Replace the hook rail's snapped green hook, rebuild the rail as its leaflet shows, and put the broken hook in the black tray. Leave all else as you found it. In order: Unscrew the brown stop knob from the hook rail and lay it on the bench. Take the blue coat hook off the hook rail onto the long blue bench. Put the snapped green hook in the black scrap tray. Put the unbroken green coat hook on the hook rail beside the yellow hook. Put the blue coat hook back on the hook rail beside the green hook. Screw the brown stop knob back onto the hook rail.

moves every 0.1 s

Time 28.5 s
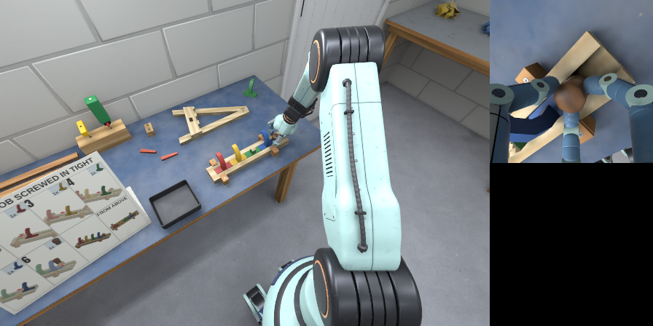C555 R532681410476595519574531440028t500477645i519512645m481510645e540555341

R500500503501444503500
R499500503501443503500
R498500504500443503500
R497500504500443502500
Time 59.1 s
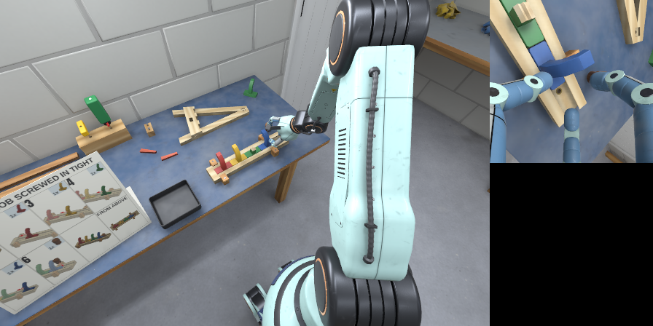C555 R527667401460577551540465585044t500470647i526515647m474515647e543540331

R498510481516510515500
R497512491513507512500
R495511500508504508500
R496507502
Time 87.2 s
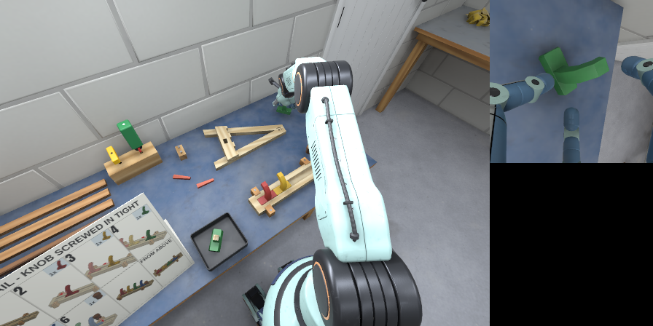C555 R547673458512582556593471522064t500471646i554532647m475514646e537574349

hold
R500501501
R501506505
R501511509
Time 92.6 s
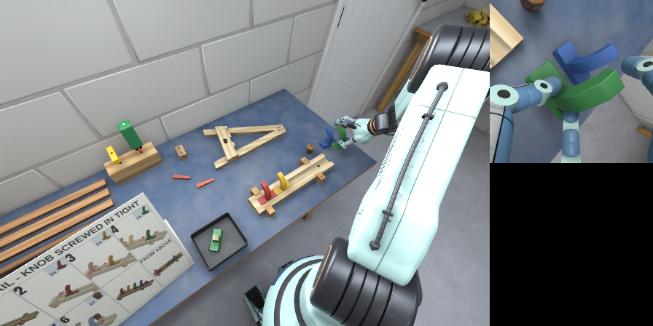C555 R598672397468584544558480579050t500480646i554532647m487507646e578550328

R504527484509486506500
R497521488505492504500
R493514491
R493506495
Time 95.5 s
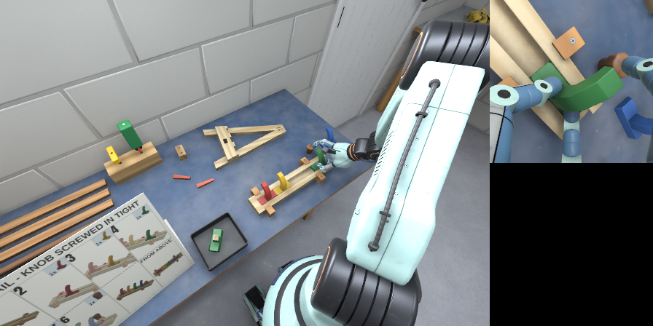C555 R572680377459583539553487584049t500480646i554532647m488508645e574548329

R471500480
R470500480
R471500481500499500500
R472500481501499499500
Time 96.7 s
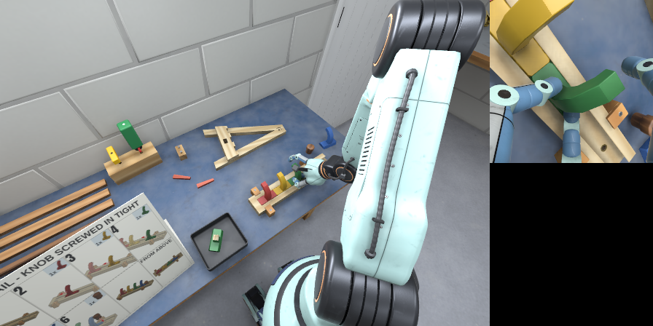C555 R548680361462583541552482584049t500481646i554532647m487508646e560542330

Rt500504501m496501502
Rt500506501m495502502
Rt500495501m488506500
Rt500485499m491504498
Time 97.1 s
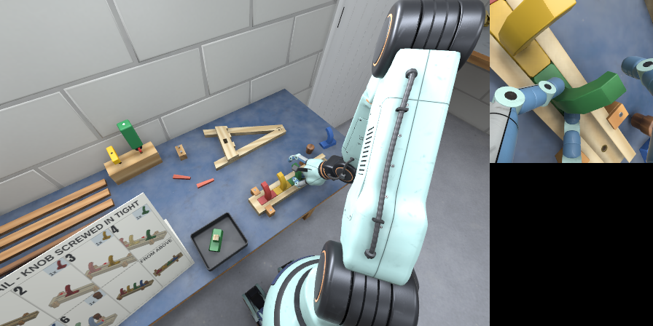C555 R548680361462583541552482584051t500483648i554532647m483511647e560542330

Rt500490496m491504498
Rt500491498m491504497
Rt500500499m490505498
Rt500501501m489505500
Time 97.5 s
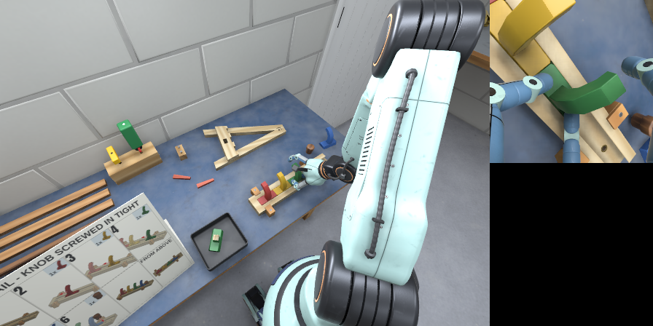C555 R548680361462583541552482584066t500470645i554532647m474515643e560542330

Rt500503501m491504503
Rm499500504
Rm507495503
Rm508494503
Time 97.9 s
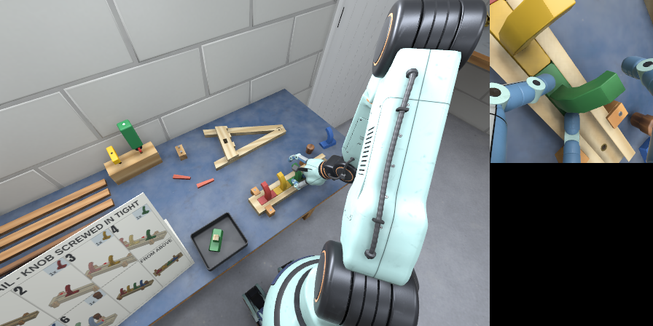C555 R548680361462583541552482584064t500473646i554532647m475516644e560541329

Rm508494502
Rm505495502
Rm499499502
Rm492503501
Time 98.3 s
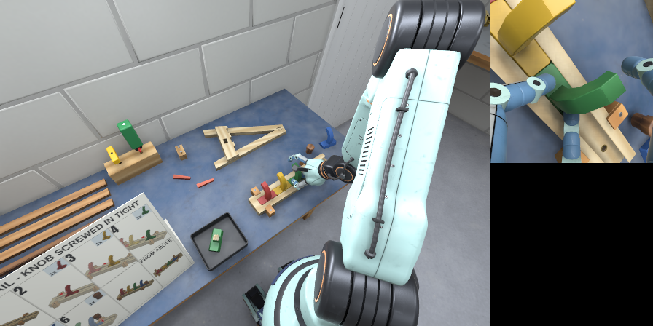C555 R548680361462583541552482584057t500473646i554532647m483510647e560542330

Rm488505499
R502496498m491504498
R505487495m491504497
R511479495501502500500m494504499
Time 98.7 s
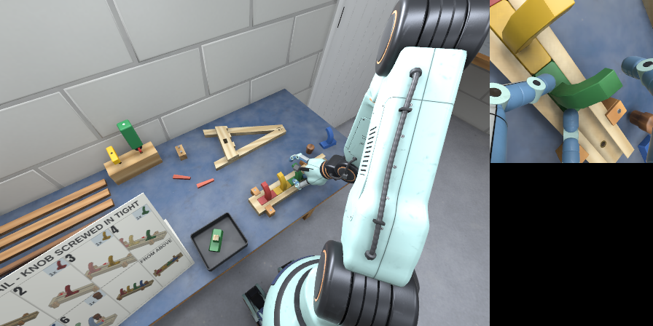C555 R549678360462583541552482584064t500473646i554532647m474514645e560539327

R519474496502504501500m500501501
R529476504504506501500t500499501m502499503
R538485516506508502500m504498502
R541494526508507503500
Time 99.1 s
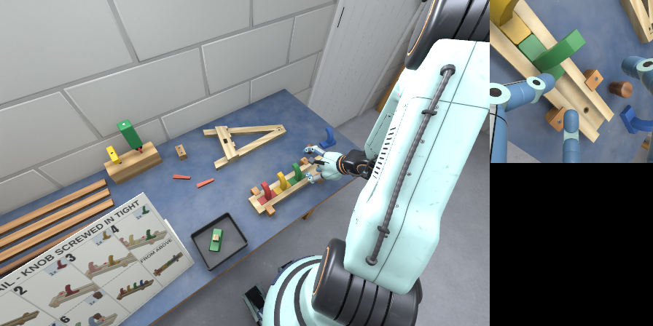C555 R561668363465580549560478577065t500472647i554532647m473515646e566533320

R542498530508506503500
R541501532509506502500
R540503533509504502500
R539504535510503501500
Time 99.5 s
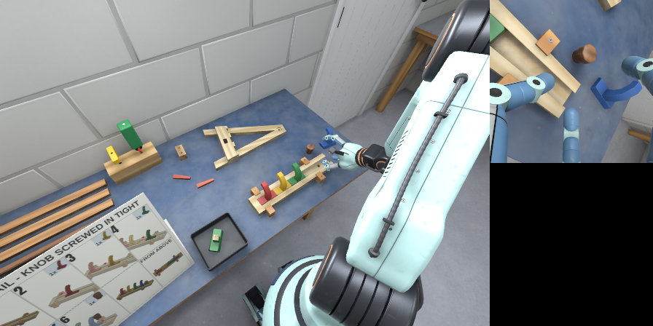C555 R579668377466571561566472570064t500472647i554532647m475514646e577541322

R537506536510502501500
R533508537510500501500
R529511538510499500500
R521512534508498499500
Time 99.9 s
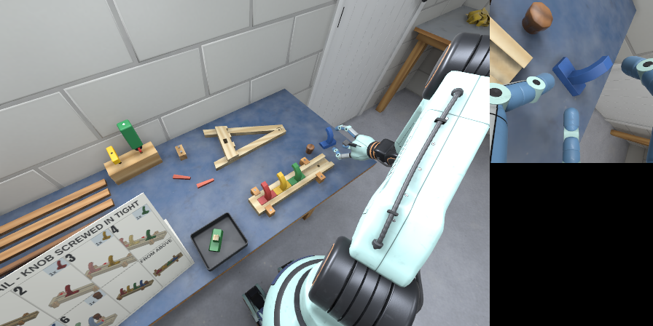C555 R594671393464561571567464565064t500472647i554532647m475514646e586553327

R510511526505498499500
R502508515503499499500
R499504506
R499501502501500500500
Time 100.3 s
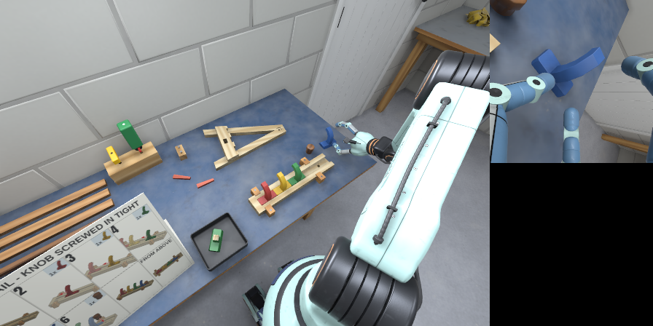C555 R597675400463558573565460565064t500472647i554532647m475514646e588560330

hold
R500500500
R498502502
R495506507
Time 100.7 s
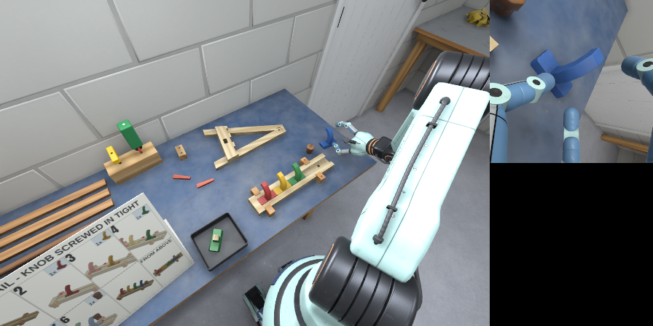C555 R596675401463558573565460565064t500472647i554532647m475514646e588561330

R493510512
R491511514
R492511513501501499500
R493510511
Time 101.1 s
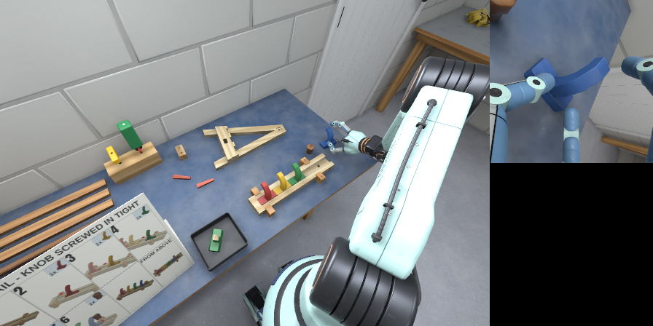C555 R593679406464558573565459564064t500472647i554532647m475514646e586565334

R495509509
R497508506
R498505504
R499502502
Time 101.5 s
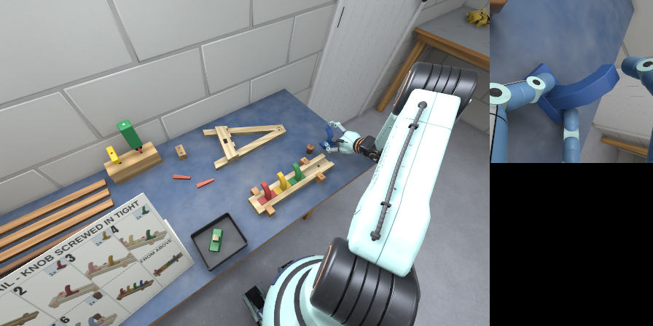C555 R591683410464557574565459564064t500472647i554532647m475514646e585569336

hold
hold
Rt500511500m508495500
Rm510494500
hold
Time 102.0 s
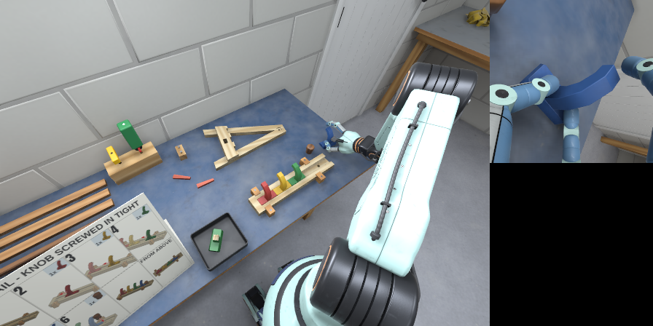C555 R591683410464557574565459564055t500480647i554532647m480511647e585569336

hold
Rm503499500
Rt500502499m504498500
Rt500502498m505497499
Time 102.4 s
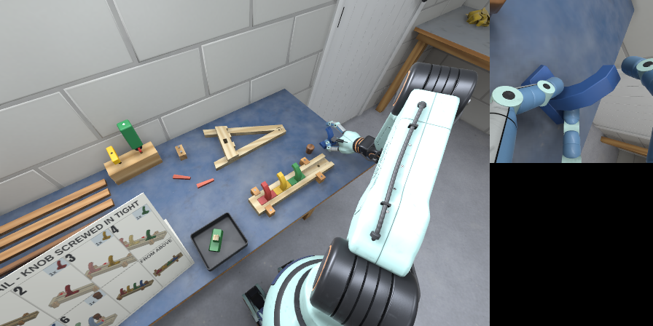C555 R591683410464557574565459564050t500482647i554532647m484510647e585569336

Rt500503498m506496498
Rt500503498
Rm505495497
Rt500504499m504494496
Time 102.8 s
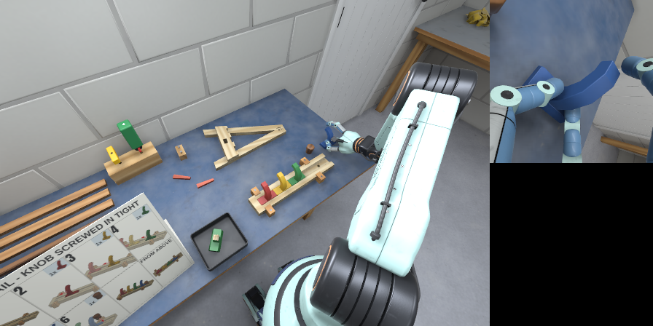C555 R591683410464557574565459564049t500482646i554532647m486509647e585569336

hold
R500499499
R503492496500499500500
R507484491501497499500
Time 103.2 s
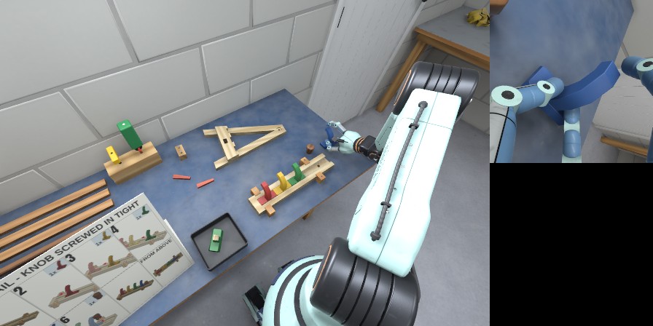C555 R592681409464557573564458564049t500482647i554532647m486509646e585567335

R514482479501494499500
R518485469500492500500
R513495468499492502500
R503506472498494503500
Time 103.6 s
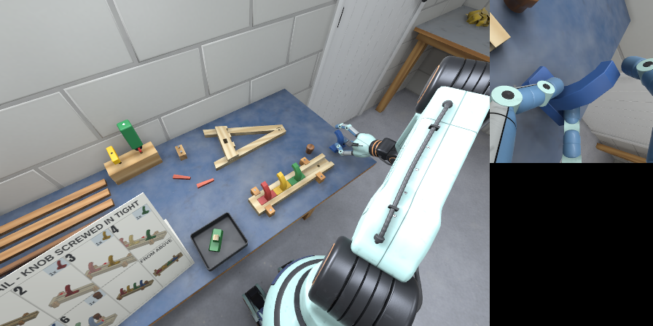C555 R597676398457557570558458570049t500482647i554532647m486509646e592563329

R496510482
R492509491499498501500
R494505496
R498502498
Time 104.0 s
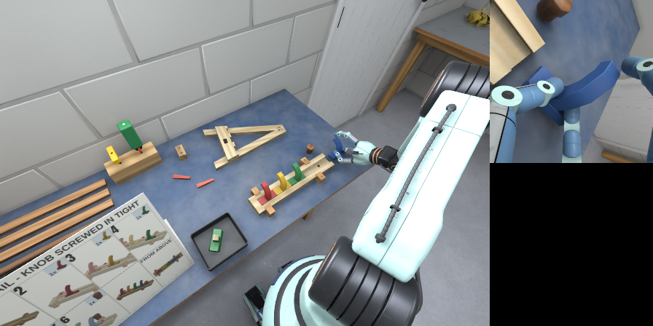C555 R595679392453557567556461573049t500482647i554532647m486509646e593564328

hold
hold
R499500498499501502500
R497500496497503504500
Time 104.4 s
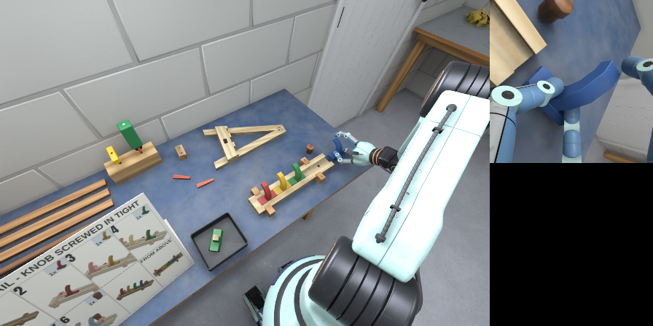C555 R595679391453557567558463573049t500482647i554532647m486509646e594564328

R496500495497503505500
R496500496498502504500
R496500497
R496500497
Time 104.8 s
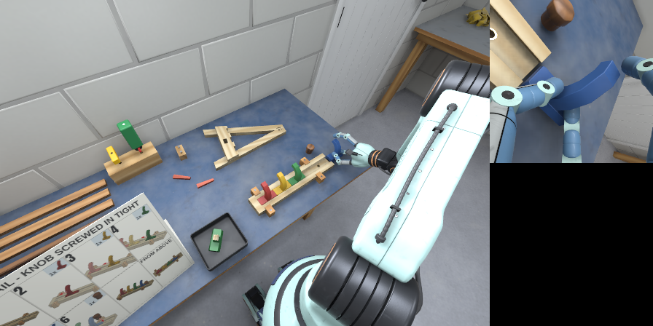C555 R593679389452557567561467572049t500482647i554532647m486509646e593564328

R495500496
R495500496
R495500497
R495500497
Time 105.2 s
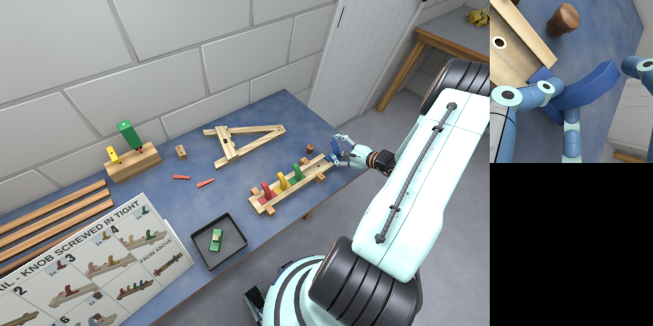C555 R591680388452557567561467572049t500482647i554532647m486509646e593563328

R497500498
hold
hold
R495501497498500501500
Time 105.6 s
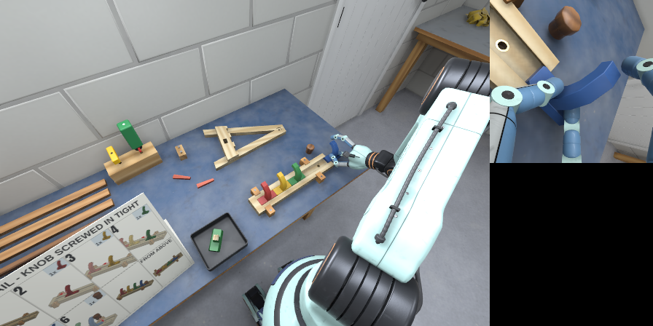C555 R590680387452557567561468572049t500482647i554532647m486509646e592563328

R490501494496501503500
R486500491496501502500
R483500489497501501500
R481501487
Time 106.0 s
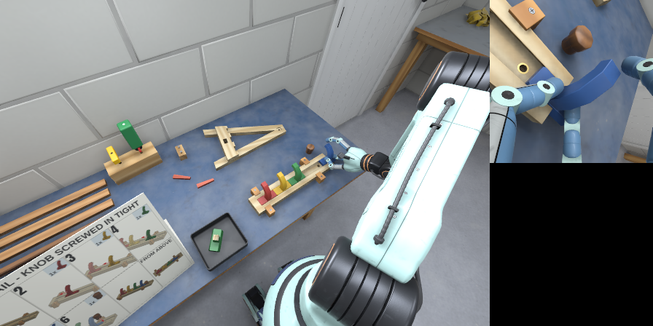C555 R583680383452559565563473572049t500482647i554532647m487509646e590560329

R479501486
R474500484500500499500
R470500481501499499500
R472500481501499499500
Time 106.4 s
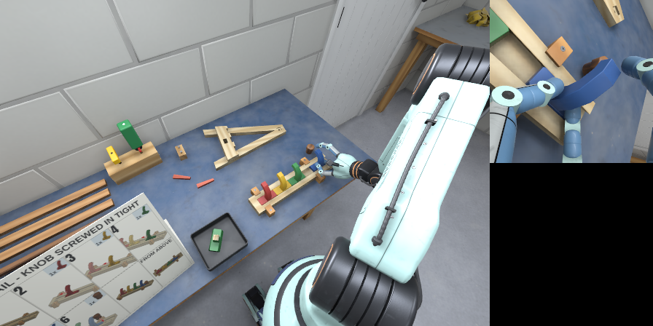C555 R572680376452559565563471572048t500482647i554532647m487509646e586557330

R475500484501500499500
R482501489501500499500
R488501492501500499500
R491500494501500499500t500501500m498499501
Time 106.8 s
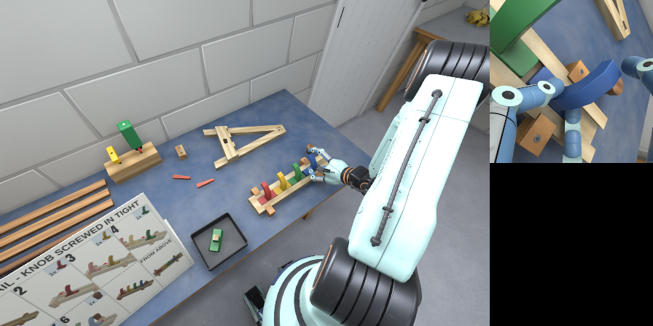C555 R565680371454559566563469571048t500483647i554532647m487509646e582556331

R492500495m496498502
R495500497m495497503
Rm495496502
Rm498494500
Rm501493498
Rt500489500m494499500
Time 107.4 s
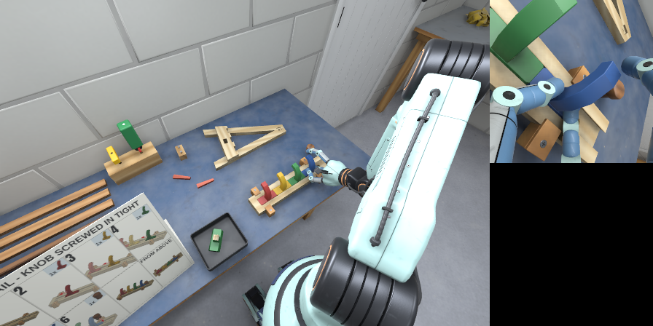C555 R563680370454559567562468571051t500483647i554532647m482509648e581556331

R499501500t500486498m489502500
Rt500486498m487504500
Rt500493500m485505501
Rt500500501m482507502
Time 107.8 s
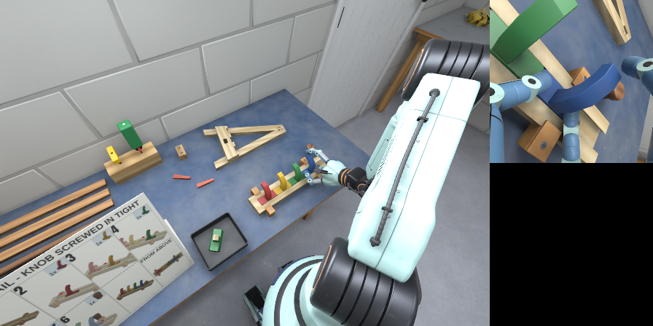C555 R563680370454559566562468571063t500468645i554532647m479512646e581556332

Rt500503501m482507504
Rm485504504
Rm490500504
Rm493496503
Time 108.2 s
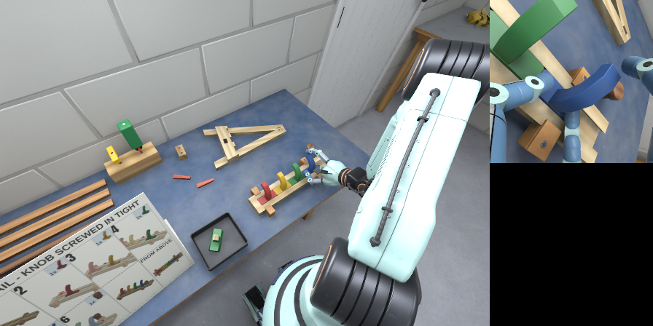C555 R563679370454559567562468571063t500471646i554532647m478514648e581556332

R501502501499500500500m495493503
Rm495492503
Rm494492503
Rm492493502
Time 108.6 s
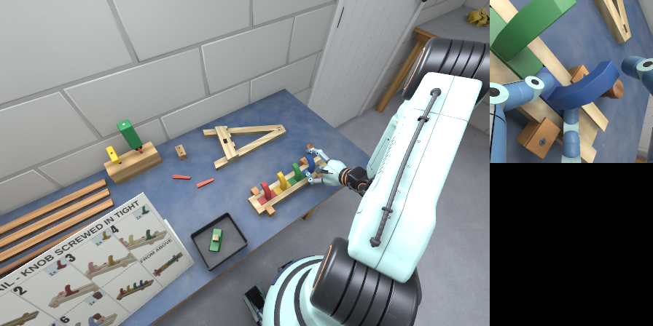C555 R563679370454559566562468571060t500471646i554532647m480511650e581555331

R499501499t500499500i495497500m494504497
R502495495i490494500
R506487491500499499500i490494500
R510477494498496495500i490494500
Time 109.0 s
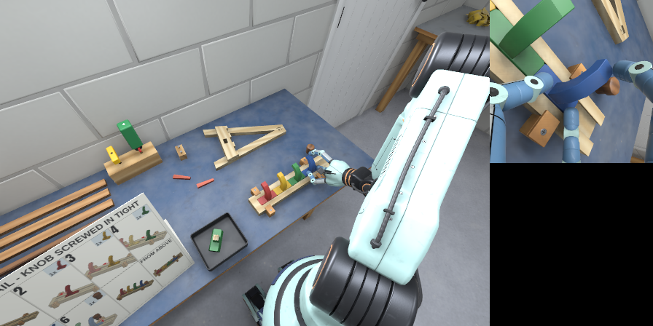C555 R565675367454560565561467573058t500470646i546526647m475514647e582552329

R510471501494493490500i490494500
R506476513490488484500i490494500
R503485524488484481500i490494500
R502491530486484480500i490494500
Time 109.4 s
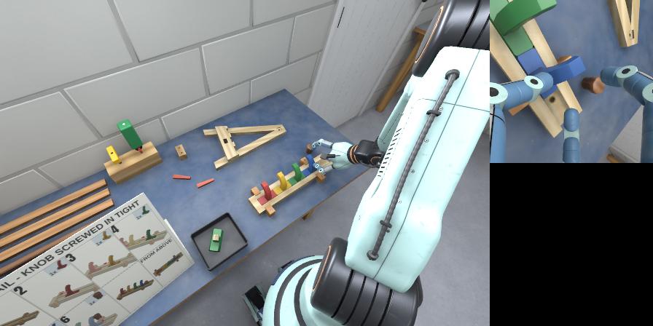C555 R568667374460579546537468587050t500470646i534520647m474515647e570537322

R501494532485485479500i496498500m501499500
R500496532485487480500t500506498i494497498m507495497
R499499531485489481500t500499500i496498500m499500500
R499504532484491481500t500503499i494497498m504498498
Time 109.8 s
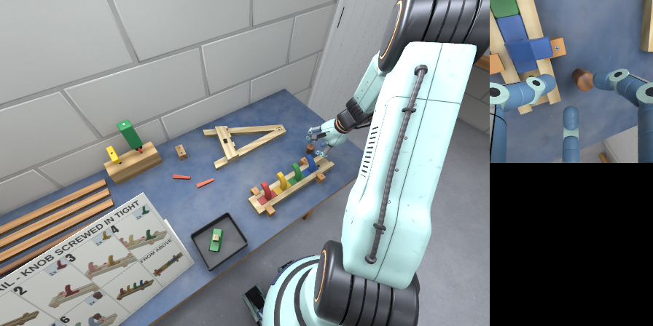C555 R568667387480596519511482598042t500472646i528516646m477513646e558536325

R499509532484492481500t500497501i497498501m496503501
R500513526486494484500t500498501i499499501
R500515515490497490500
R500512506495499495500
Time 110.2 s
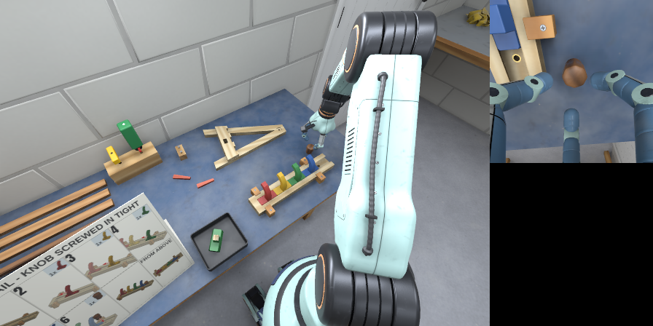C555 R569672396499600501501499600044t500470647i526515647m474515646e552547335

hold
R500501500
hold
hold
hold
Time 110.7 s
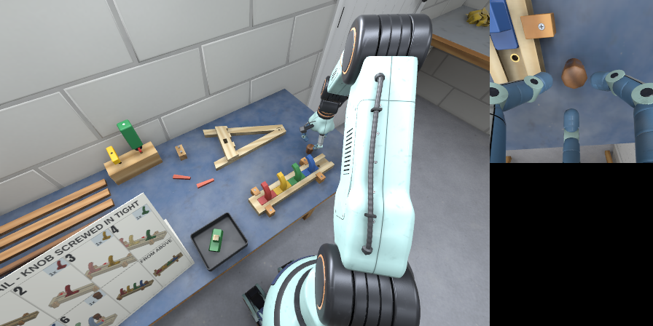C555 R569673396500600500501500600045t500470647i526515647m474515646e552548336

R499508500
R497515501499500500500
R497517502
R499515501
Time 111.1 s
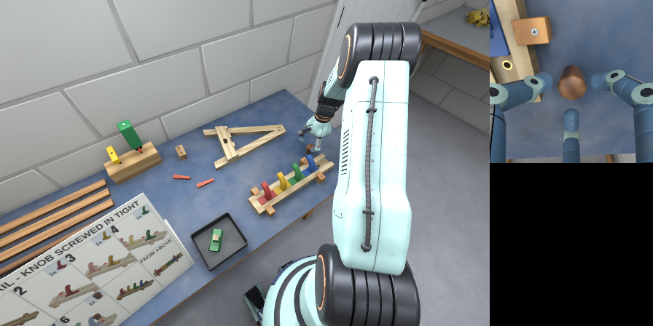C555 R568679397500600499501501600045t500470647i526515647m474515646e552552338

R500513500
R500512499
R500507500
hold
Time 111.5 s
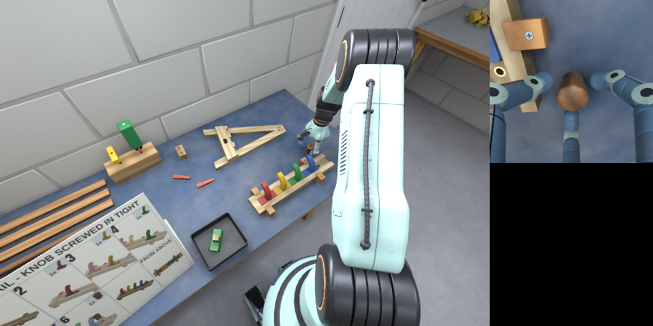C555 R568683397500600500501500600045t500470647i526515647m474515646e552555340

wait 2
Rt500511500i490494500m509494501
Rt500503499i495497498m503498499
Rt500504500i496498500m503498500
Rt500505500i495498500m505497500
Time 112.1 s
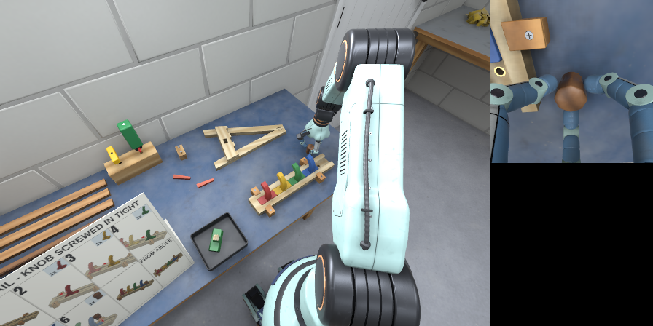C555 R568683397500600500501500600033t500475646i521512646m478512646e552555340

Rt500504501i497498501m503498501
Rt500505500i496498500m504498500
Rt500503498i495497497m505497497
Rt500508496i489493494m511494494
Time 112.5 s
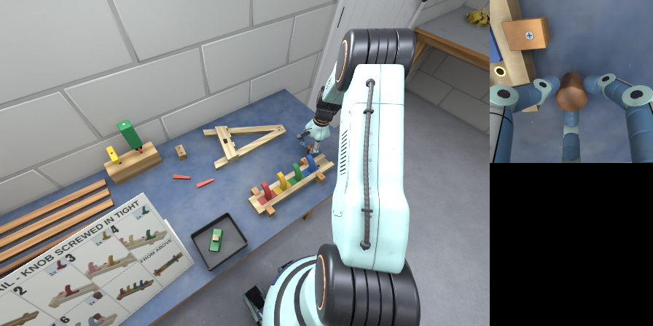C555 R568683397500600500501500600029t500478647i519511647m480511647e552555340

Rt500513494i483490491m517490491
Rt500513494
hold
hold
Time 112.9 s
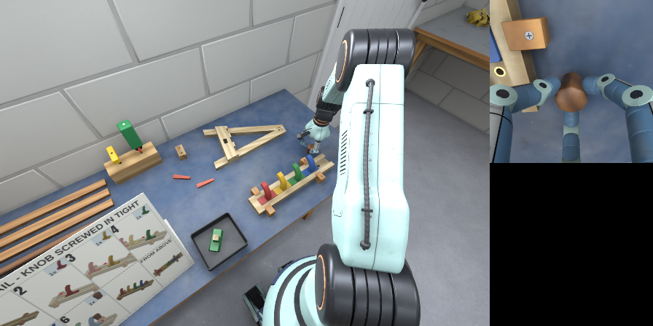C555 R568683397500600500501500600027t500479646i518511646m481511646e552555340

hold
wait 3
R500495500
R500486500
R501479496500499500500
